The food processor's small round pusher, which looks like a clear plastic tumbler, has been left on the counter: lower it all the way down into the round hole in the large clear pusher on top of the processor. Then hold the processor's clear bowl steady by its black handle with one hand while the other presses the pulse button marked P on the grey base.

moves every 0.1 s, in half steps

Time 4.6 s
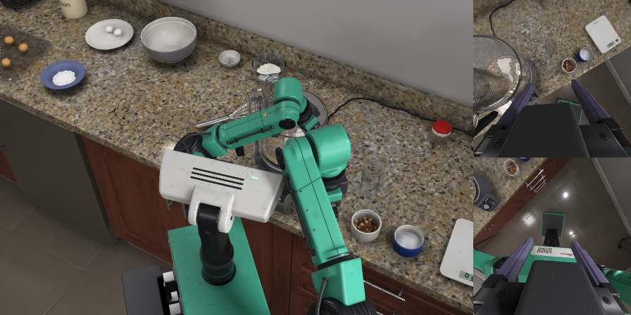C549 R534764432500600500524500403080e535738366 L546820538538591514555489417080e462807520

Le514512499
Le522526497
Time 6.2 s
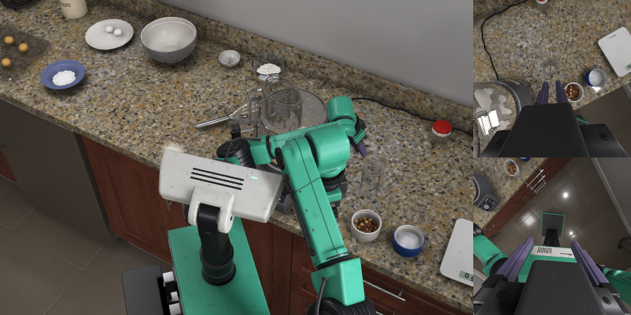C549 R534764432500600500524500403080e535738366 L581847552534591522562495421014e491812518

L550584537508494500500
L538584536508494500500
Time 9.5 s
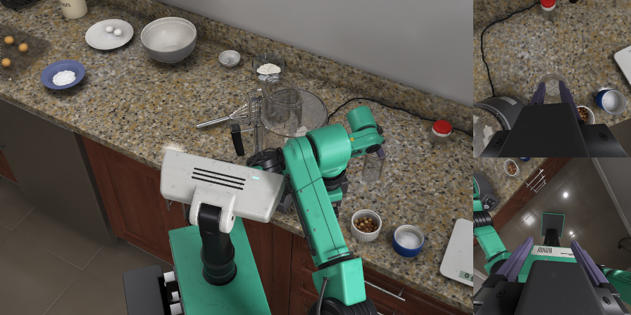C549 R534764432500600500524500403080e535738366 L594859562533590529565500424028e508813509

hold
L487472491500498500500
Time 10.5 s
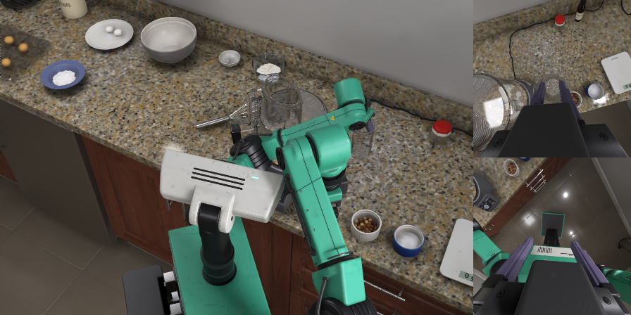C549 R534764432500600500524500403080e535738366 L579821555531588536574501433028e499807517

L461398482500490500500
L463398484500490500500
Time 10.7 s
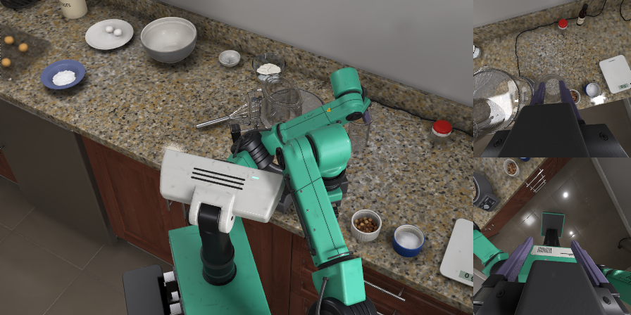C549 R534764432500600500524500403080e535738366 L575810553530588537577500436028e500804517

L463396486502490500500e508448506
L465394486502490498500e489426515
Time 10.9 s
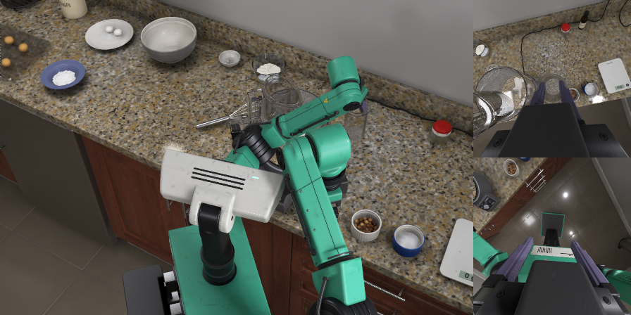C549 R534764432500600500524500403080e535738366 L572799552529588539579501439028e501799518

L465394490502490498500e475406515
L460398496502488500500e468402510
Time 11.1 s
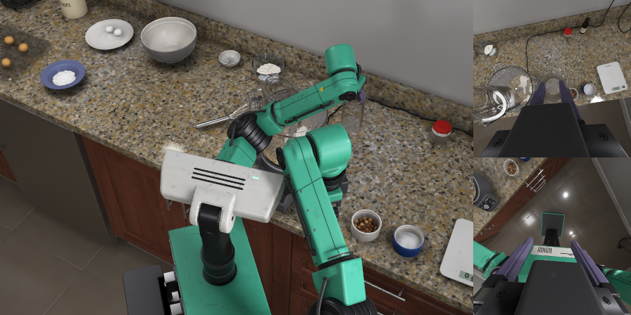C549 R534764432500600500524500403080e535738366 L568788551527587540581501442028e498789520

L450404503502488498500e464410504
L435420516502488498500e454430503
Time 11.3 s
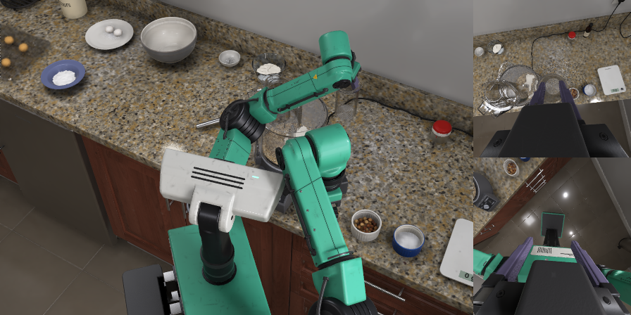C549 R534764432500600500524500403080e535738366 L562778552526587542584501446028e494779520

L422440530502486498500e446452503
L412466545502486496500e440478507
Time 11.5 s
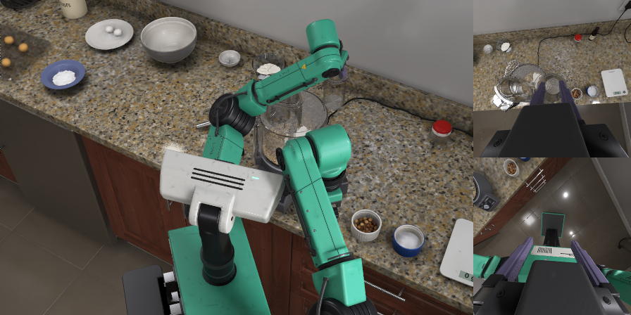C549 R534764432500600500524500403080e535738366 L556774555524587544586501449028e488773521

L409488553502486498500e434502508
L409500555502488498500e442512509
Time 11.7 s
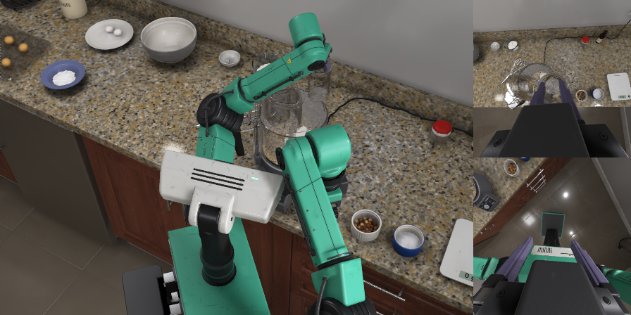C549 R534764432500600500524500403080e535739366 L544773563523586546589500455028e481773522

L409502555502488498500e448518507
L409502553502488500500e450520503
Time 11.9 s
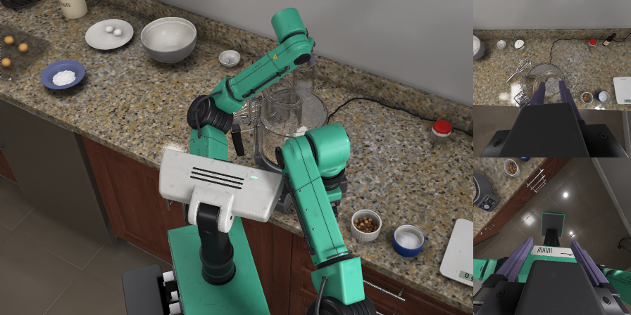C549 R534764432500600500524500403080e535738366 L534773570522586547591500459028e475776523

L413502551504488500500e460520502
L426502542504490500500e470518502
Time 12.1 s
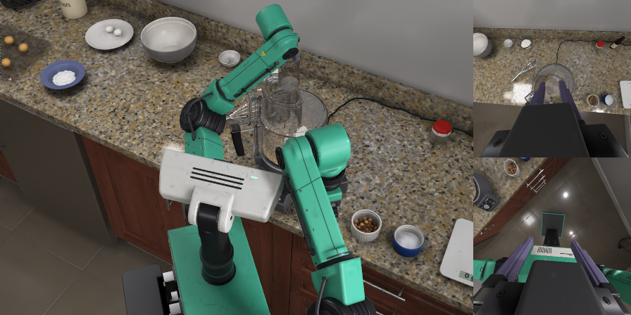C549 R534764432500600500524500403080e535739366 L525774575520585549593500463028e470778523

L446502529502492500500e478514499
L471500514e492506500
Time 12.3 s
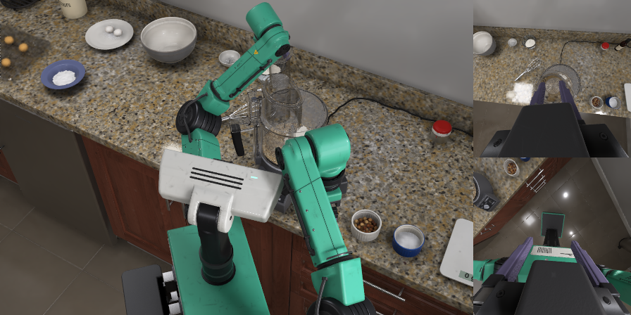C549 R534764432500600500524500403080e535738366 L520775578519585549594499465028e467780523

L490496503
hold
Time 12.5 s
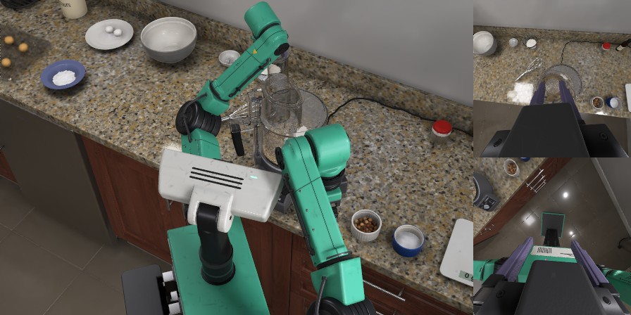C549 R534764432500600500524500403080e535738366 L519775579519585549594500465028e467780523

hold
hold
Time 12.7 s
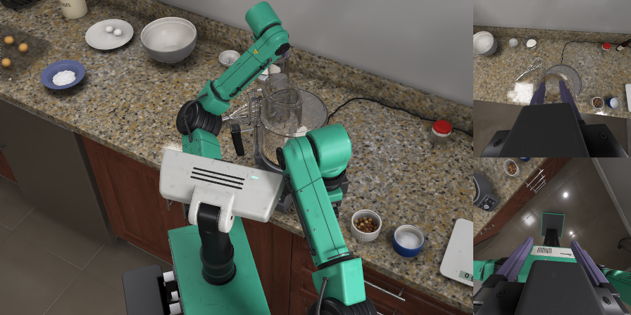C549 R534764432500600500524500403080e535738366 L520774579519585550594500465028e467780523

hold
hold
